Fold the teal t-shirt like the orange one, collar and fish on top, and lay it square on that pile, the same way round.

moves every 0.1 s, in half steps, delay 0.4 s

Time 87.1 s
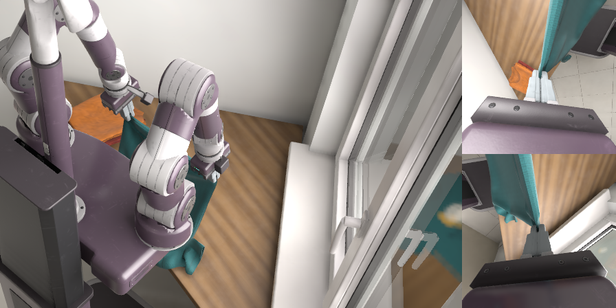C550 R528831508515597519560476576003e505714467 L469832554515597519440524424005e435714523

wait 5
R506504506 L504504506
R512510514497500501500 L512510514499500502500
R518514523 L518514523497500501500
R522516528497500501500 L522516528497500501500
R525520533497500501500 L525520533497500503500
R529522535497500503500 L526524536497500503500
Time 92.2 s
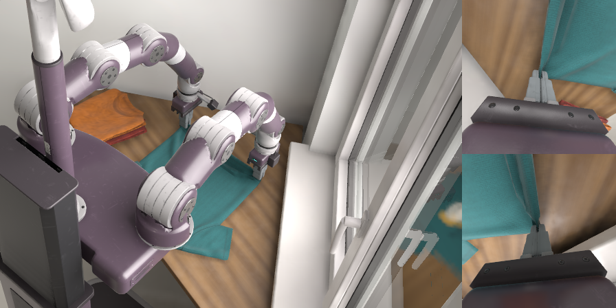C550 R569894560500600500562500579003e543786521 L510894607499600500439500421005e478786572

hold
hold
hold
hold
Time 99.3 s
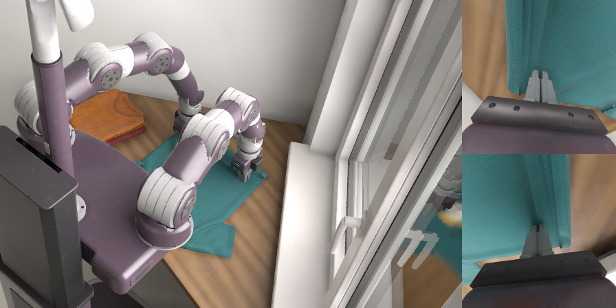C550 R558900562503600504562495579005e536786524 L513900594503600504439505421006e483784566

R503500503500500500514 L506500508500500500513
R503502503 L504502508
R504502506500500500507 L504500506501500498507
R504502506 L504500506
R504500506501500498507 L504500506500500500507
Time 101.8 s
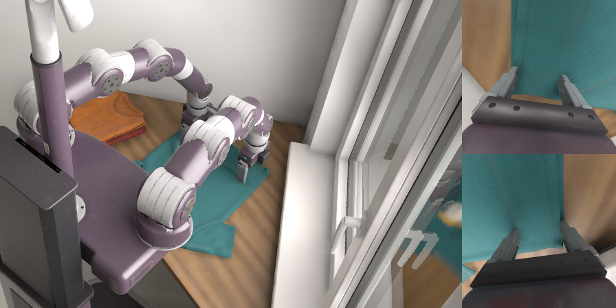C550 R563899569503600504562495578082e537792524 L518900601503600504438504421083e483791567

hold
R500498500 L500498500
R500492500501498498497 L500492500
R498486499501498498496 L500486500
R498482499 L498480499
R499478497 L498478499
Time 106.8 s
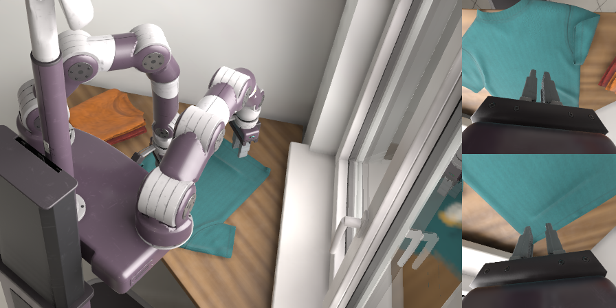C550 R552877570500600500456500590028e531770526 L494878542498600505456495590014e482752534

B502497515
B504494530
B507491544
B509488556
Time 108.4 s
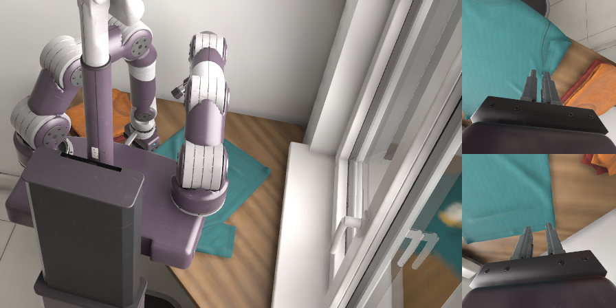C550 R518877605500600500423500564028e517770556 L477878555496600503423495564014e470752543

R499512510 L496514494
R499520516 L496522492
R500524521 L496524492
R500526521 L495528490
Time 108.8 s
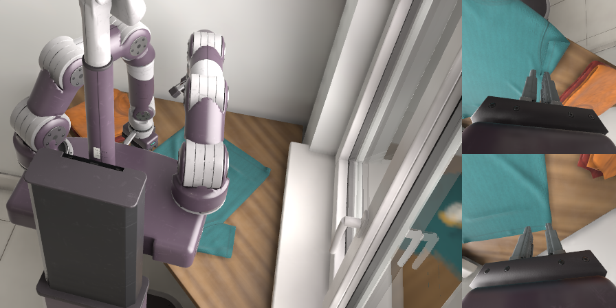C550 R516877606500600500422500563028e517770557 L476878555496600503422495563014e469753544

R500528521 L493530489
R500530521 L494532492
R499530516 L496532492
R499530515 L496530492
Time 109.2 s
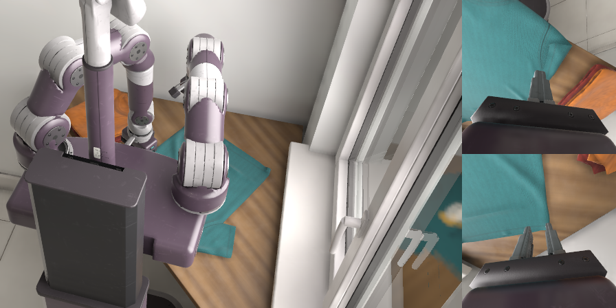C550 R516882610500600500422500563028e517779558 L476883554496600503422495563000e469758543

R499528508 L496528494502498501500
R499526502 L497526497
R499524502 L499524497
R500522500 L501520498
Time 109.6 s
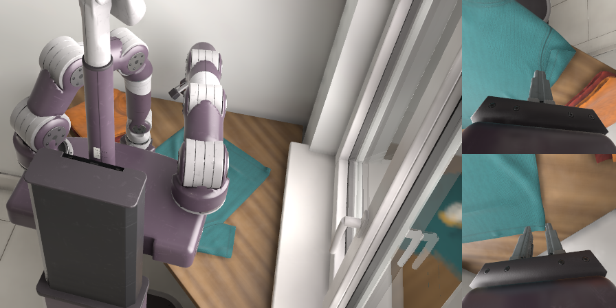C550 R516888614500600499422500563028e517787559 L475890552496600503422495563000e468764542

R499518497 L501516498
R499512497 L500512500
R499508497 L498508499
R500504500 L499504497
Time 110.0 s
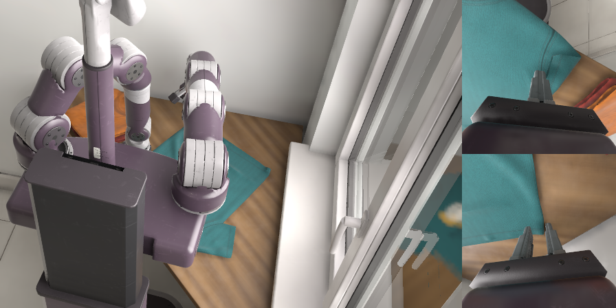C550 R516895615500600500422500563028e517797559 L474897552495600503422494562000e468771541

hold
hold
hold
hold
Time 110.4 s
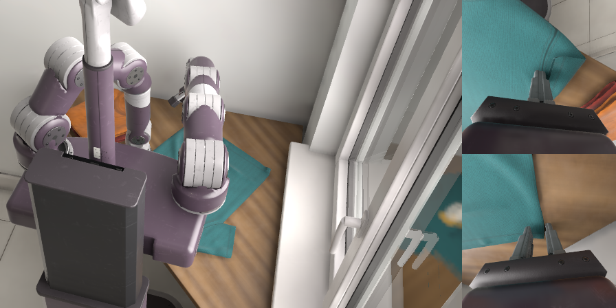C550 R516897615500600500422500563028e517800558 L474899552495600503422494562000e468773541

hold
R499496497
hold
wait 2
R499498497 L498502499
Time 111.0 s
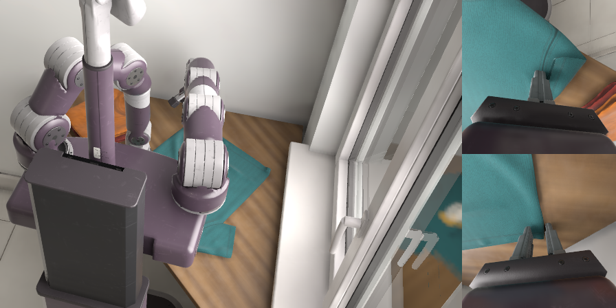C550 R516898615500600500422500563028e517800558 L474899552495600503422494562000e468773541

hold
L499502497
hold
hold
hold
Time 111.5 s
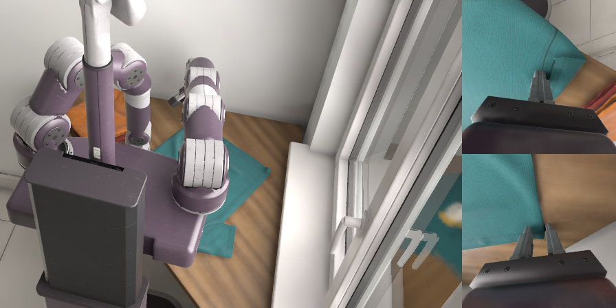C550 R516898615500600500422500563028e517800558 L474900552495600503422494562000e468773541

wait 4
L498502499
L498504499
hold
hold
hold
L493502502500500500512
L490502505500500500519
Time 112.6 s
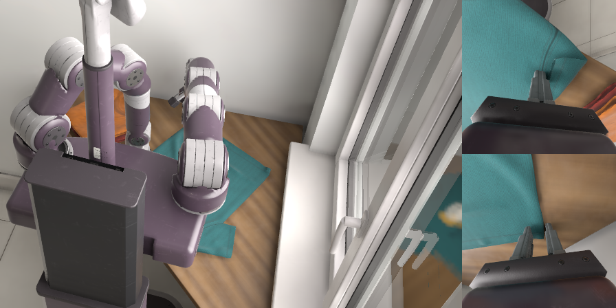C550 R516898615500600500422500563028e517800558 L474900552496600503422494562000e468774541

L490502505
L491504503500500500507
L491502503
L492502504500500500507
L492502506
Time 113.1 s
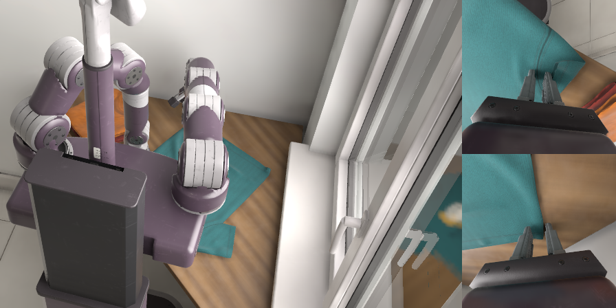C550 R516898615500600500422500563028e517800558 L473900553496600503422495562020e467774542

L492502506502500501507
L492502506
L492504504501500503506
L492504504
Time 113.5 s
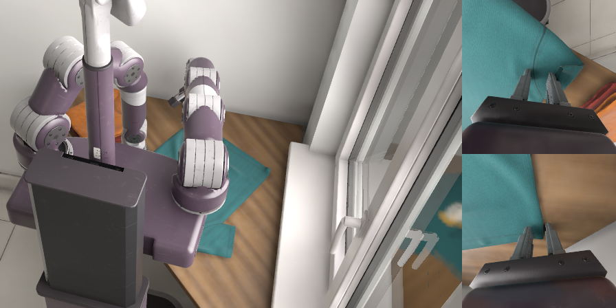C550 R516898615500600500422500563028e517800558 L471900554497600503422496562034e466774543

L492504506502500501507
L490504505
L490504505501500503507
L492502506
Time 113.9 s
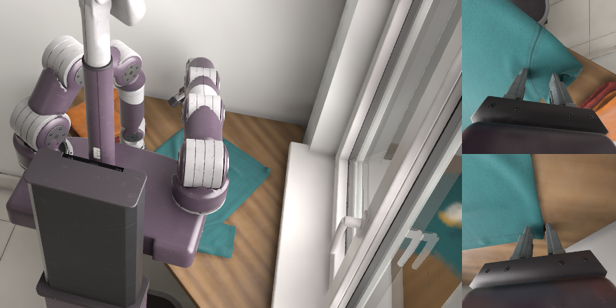C550 R516897615500600500422500563028e517800558 L470900555496600503422495562047e465774544

L492504504501500503506
L492504506
L490504505501500503507
L490504505
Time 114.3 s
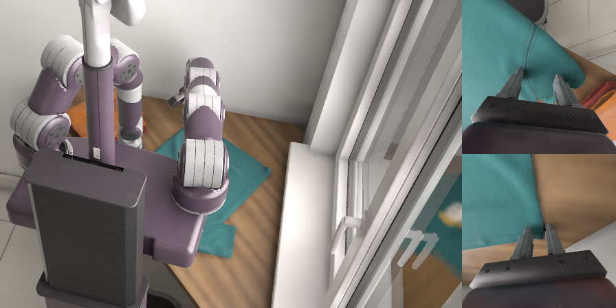C550 R516898615500600500422500563028e517800558 L469900556497600503422496562062e463774545

L492504506501500503507
L492504506
L492504506503500503505
L492502506
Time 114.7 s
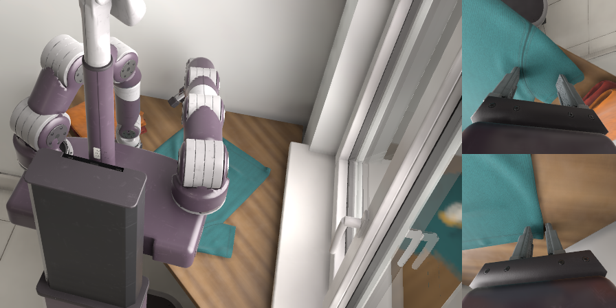C550 R516897615500600500422500563028e517800558 L467900557497600502422496562076e462773546

L492504504501500503506
L492504504
L492502504
hold
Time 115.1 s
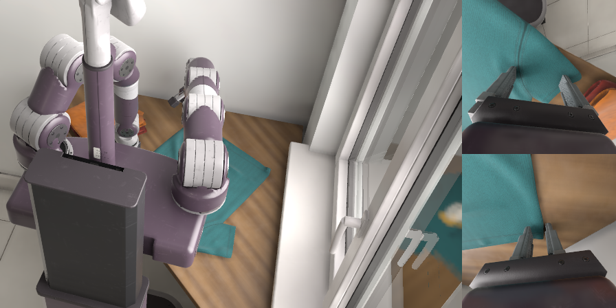C550 R516898615500600500422500563028e517800558 L466900558497600503422496562088e461773547

hold
L497504501
hold
hold
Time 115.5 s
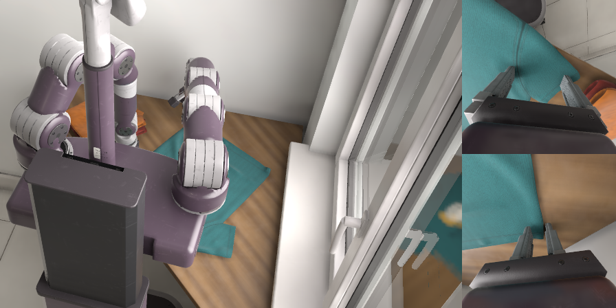C550 R516898615500600500422500563028e517800558 L465900559497600502422496562094e460773548

R499498497500498500494 L497498501503500503497
R499498496 L497494501
L497490501502500501497
R500498494 L497486501502500501491
R498498493 L497486501
L495488503500500500482
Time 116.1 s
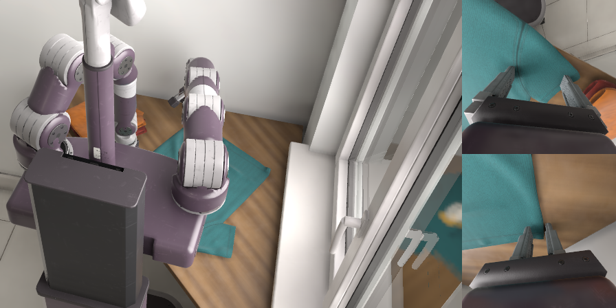C550 R516898615500600500422500562022e517800558 L465899559496600503422496562091e460773547

R499496496 L485490508498500499500
R500498494 L476492515497500497480
L469494519497500497500
R497498495 L463496522497500497485
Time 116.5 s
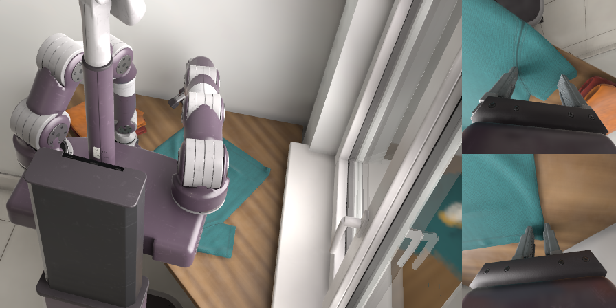C550 R516898614500600500421500562022e516799558 L464897559496600504422495562068e459771547

L466496520499500497500
R499498496 L471498518499500497495
R501500496 L475504513
R501502498 L480508510
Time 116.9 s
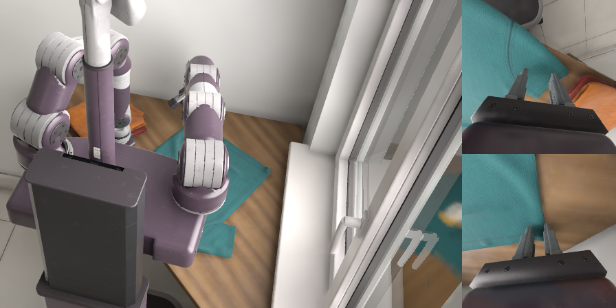C550 R516898614500600500421500562022e516797558 L459895563499600501422498562031e454769554

R501502498 L489510507
R501502498 L495510503
R501502498 L498510499
R499502497 L501510498500500500497
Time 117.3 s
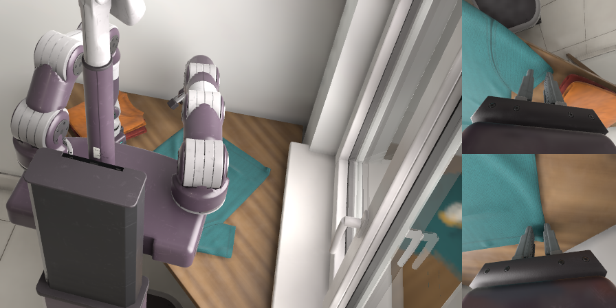C550 R516898613500600500421500562022e516798558 L453896567500600500422500562024e449770559

R499502497 L501508498
R501502498 L500506500
hold
L501500498
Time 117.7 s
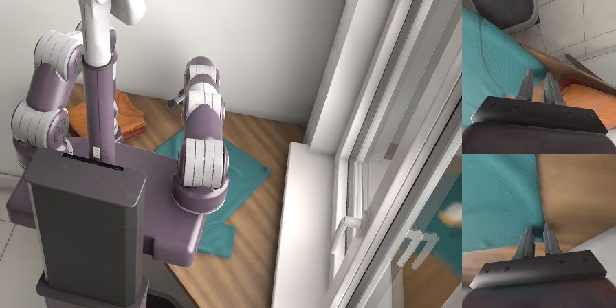C550 R516899613500600500421500562022e516799558 L452899568500600500422500562024e449772559

hold
hold
hold
hold
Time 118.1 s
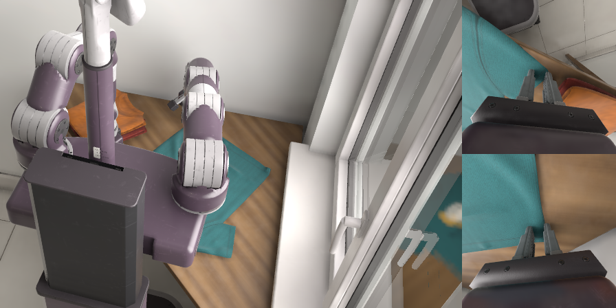C550 R516899613500600500421500562022e516800558 L452900568500600500422500562021e449773560

R499500497 L499502497
R499502497 L499504497
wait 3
R501500498
hold
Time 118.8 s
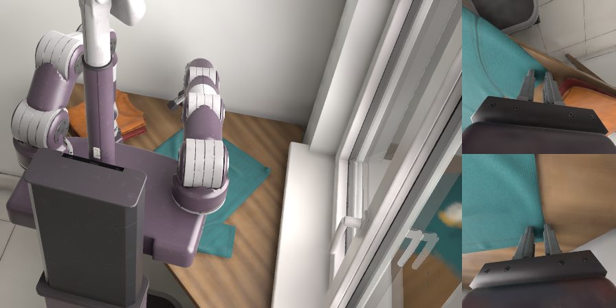C550 R516900613500600500421500562022e516800558 L452900568500600500422500562021e449773560

hold
hold
R501500498
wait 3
R501502496500500500496 L501502496500500500497
R502502494500500500490 L504504495500500500492
R504500495 L504504495
R504502495500500500497 L504504495500500500497
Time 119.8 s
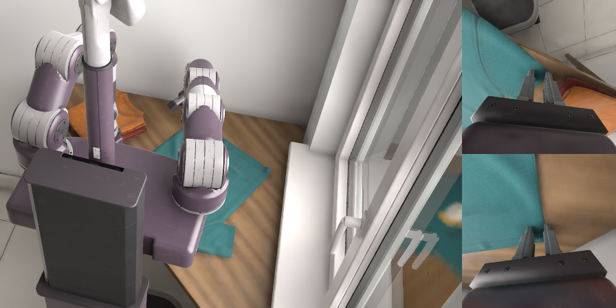C550 R516900613500600500421500562022e516801558 L452900568500600500422500562021e449773560

R504502493 L504504493
R504502493500500500497 L504504493500500500497
R504502493 L504504493
R504502493500500500503 L504504493
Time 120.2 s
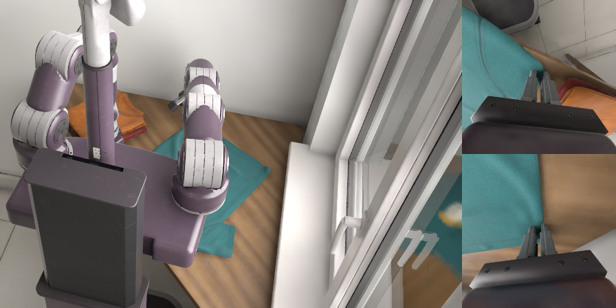C550 R516900613500600500421500562009e517800558 L453900568500600500422500562011e449773559

R504502495
hold
R501502496500500500495 L501504496500500500495
hold
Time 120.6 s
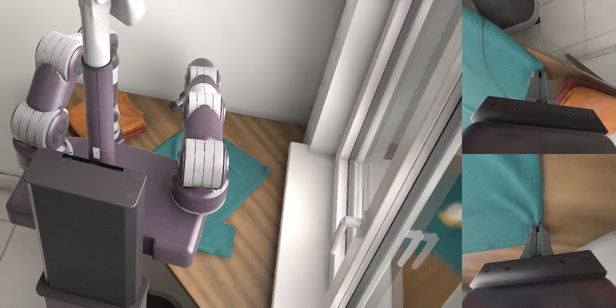C550 R517900612500600500422500562005e517799558 L453900567500600500422500562006e450773558

hold
R501502496
hold
hold
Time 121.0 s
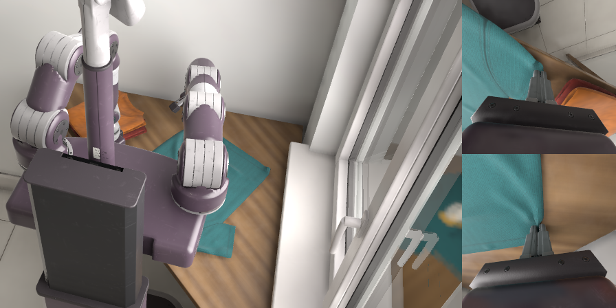C550 R517900612500600500422500562004e517799558 L454900567500600500422500562002e450773558

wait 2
R501498496 L502498494
R504494495 L504490493
R504490495 L507482492
R504484495 L509476490
R501482496 L510474489
R501484496 L509474490
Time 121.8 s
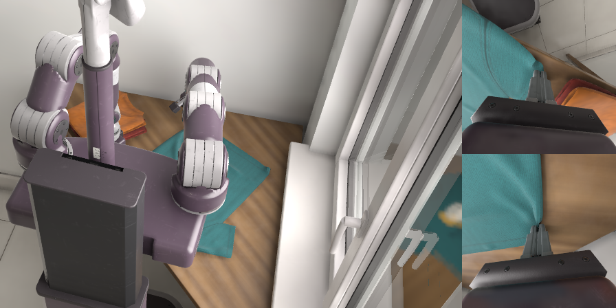C550 R518900612500600500422500562003e517797558 L454900566500600500422500562002e451773557

R501488496 L507478492
R503490497 L504484493
L502492494
R501496498
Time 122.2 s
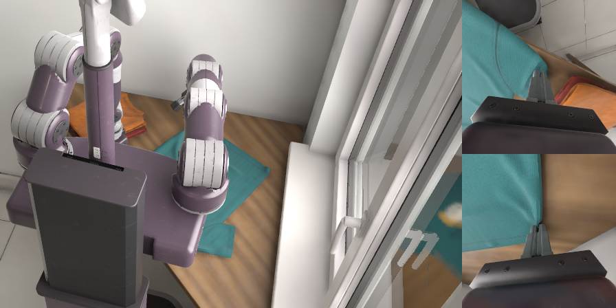C550 R518897611500600500422500562003e518794558 L456895565500600500422500562002e452767556

L501498498
hold
hold
R501496496 L502492494
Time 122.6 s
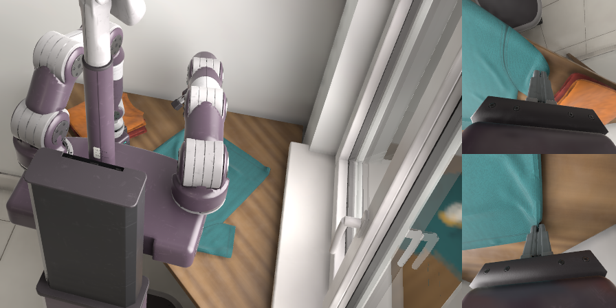C550 R519896611500600500422500562003e518792559 L457892564500600500422500562002e453765555

R501494496502500501500 L507484492499500502500
R504492495501500503500 L510480489
R504490495501500503500 L513478487499500502500
R504490493503500503500 L516474484499500504500
R507490492503500503500 L518472485
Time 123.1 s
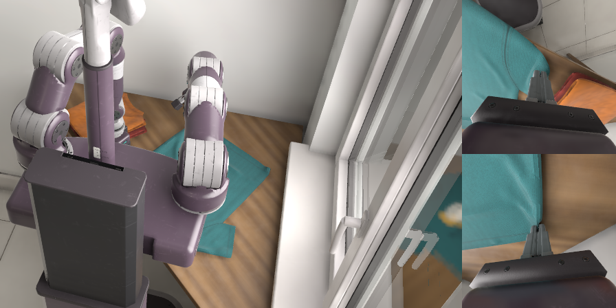C550 R519895611500600501422499562003e518791559 L458890563499600500422500562002e454764555

R509488492503502505500 L521470482497500503500
R509488492503500505500 L522470478497500503500
R509490490503500505500 L524470476498500506500
R509490490504500506500 L527470475498500506500
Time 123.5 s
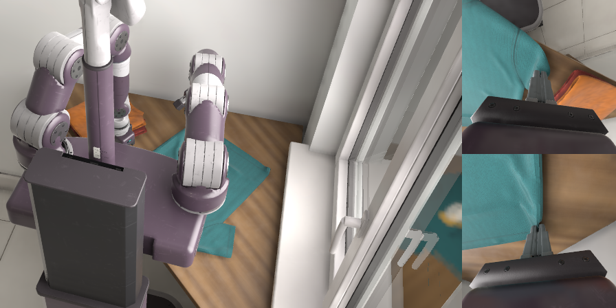C550 R520893610498600502422497562003e520787558 L461885561497600500422498562002e458758553

R510490489506500506500 L530472472496500505500
R509488490506500508500 L531472470498500508500
R510490489505500510500 L533474469498500508500
R514490488507500511500 L536474467498500508500
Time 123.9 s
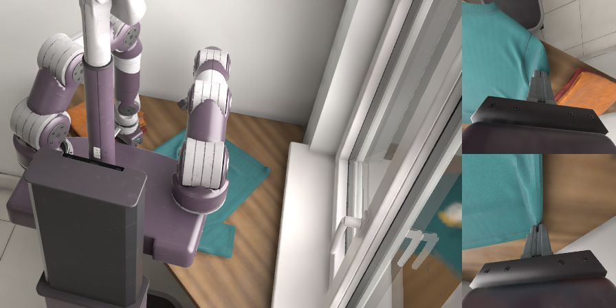C550 R522892608494600505422492562003e522783558 L467878556494600498422496562002e465752550

R516492484508500509500 L536478466497500510500
R515490486510500509500 L537482464497500510500
R513494487509500511500 L540490462497500510500
R513496485507500511500 L539498464497500510500
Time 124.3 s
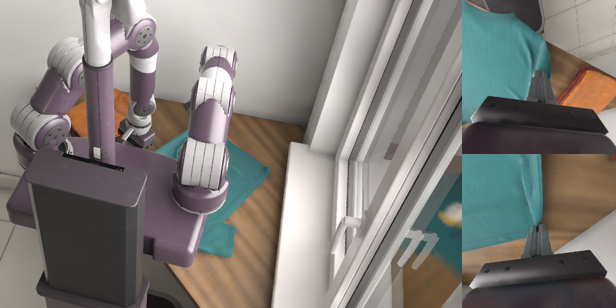C550 R525890606487599510423484561003e527779557 L474872551488599497422492562002e474746545

R513500487507500511500 L539510464497500510500
R514502488508500509500 L540518467499500510500
R513506487508500509500 L538526466499500510500
R512506489508500509500 L538530468499500510500
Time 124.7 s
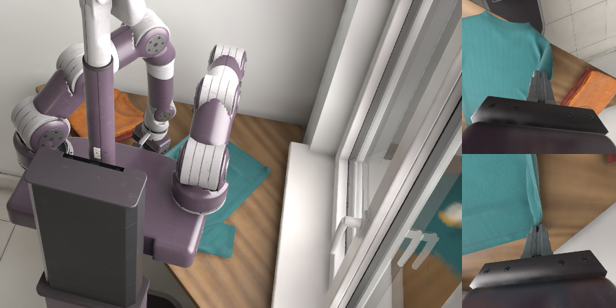C550 R528889604480597516424474560003e532777554 L483870543480598495423487563002e482746537

R510506489507500511500 L535532469499500510500
R510506489508500509500 L533532471499500508500
R509506490508500509500 L530532472500500506500
R507506492508500507500 L527532475500500506500
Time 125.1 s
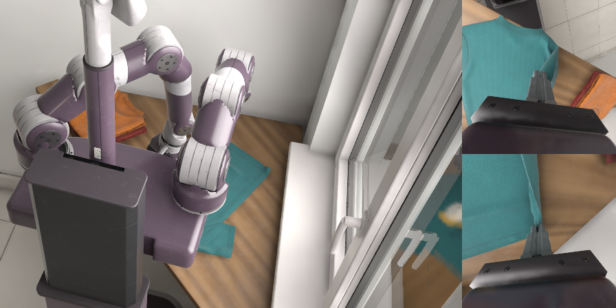C550 R531890601473594521426466558003e536778551 L492875536471596495425481563002e491753531

R507506492506500506500 L524532478500500506500
R506506494504500506500 L523532480501500504500
R504506493504500506500 L521530480501500504500
R504506493504502506500 L518530483501500504500
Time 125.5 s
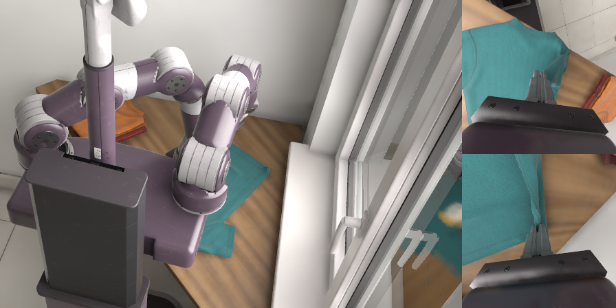C550 R534892599467591526429458556003e540781549 L499882531465593495426476563002e497763526

R504506493504500506500 L516526484501500504500
R504506495503500503500 L513524487
R501506496503500503500 L510520489499500502500
R501504496 L507516492
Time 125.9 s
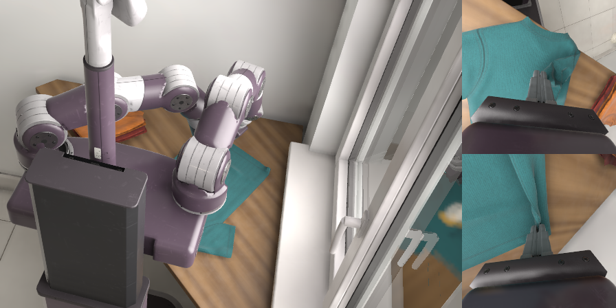C550 R535894598463588529431453555003e543784547 L504889527460592495427472563002e501772522

L504508495
L501502498500500500500
hold
hold
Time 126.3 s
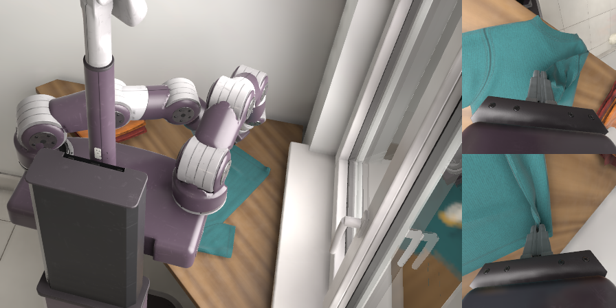C550 R536895597461587531432450554003e545786546 L506894525458591495428470563002e502779520

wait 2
R499500497 L502506494
R499502497 L507512492
R499502497 L509512490
R501500498500500500510 L509508490500500500511
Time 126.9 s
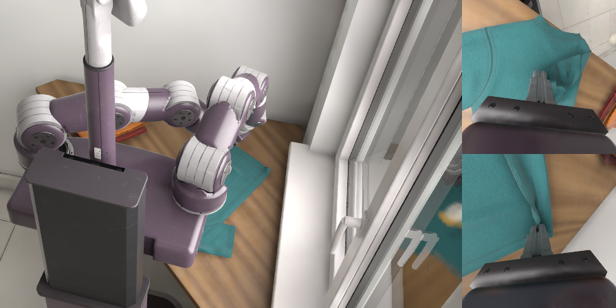C550 R536895597461587531432450554003e545786546 L507895524458591495428470563002e502780520

R504498495500500500509 L505502491
R504496493502500501509 L504498493501500498513
R507494492 L507496492
R509492490500500500512 L510496489
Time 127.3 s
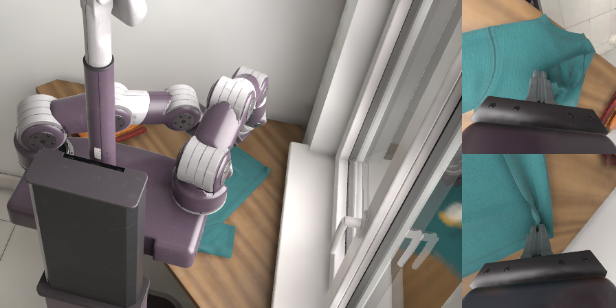C550 R536896597461587531432450554006e545787546 L508897523458590495428470563002e503783518

R513494487 L514496488
R516496484 L516494488
R518494483 L514490488
R519488481 L514486490
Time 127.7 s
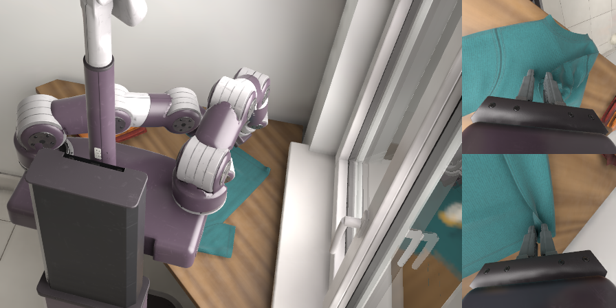C550 R538896596461586532432450553012e546786545 L510897522458591495428470563023e503783517

R522480478 L512478495
R525472475 L510470501
R526462471496500494500 L506462508
R528456467490500486500 L501458517
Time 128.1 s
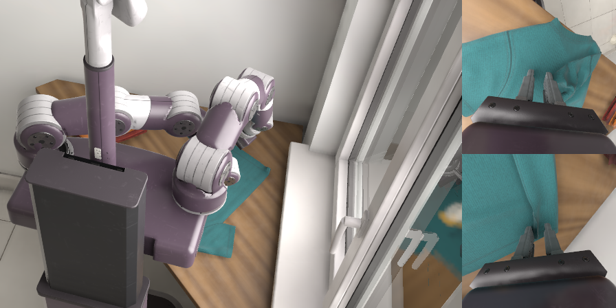C550 R542895593461586531432450554024e549784543 L514896519458591495428470563023e504783515

R529452461485500481500 L494456525
R528456461483500480500 L489458526
R517472474 L490472518
R506488489495500496500
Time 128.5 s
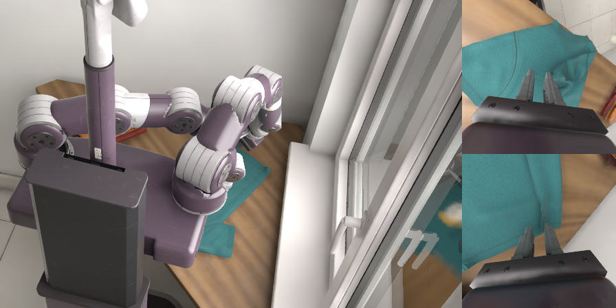C550 R547889588462587531432451554024e552778540 L516890520458591495428470563023e504779515

L498498499
hold
hold
hold
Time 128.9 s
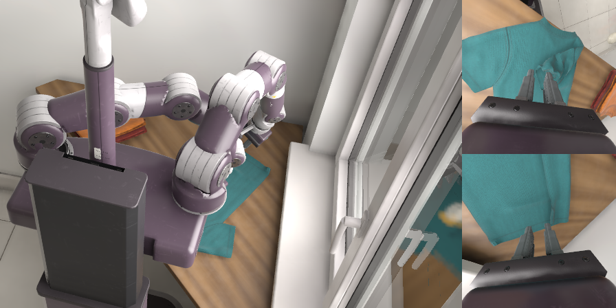C550 R553881581473593523427464558024e551766538 L515882525459591495428471563023e502772519

hold
R496498501
hold
hold
hold
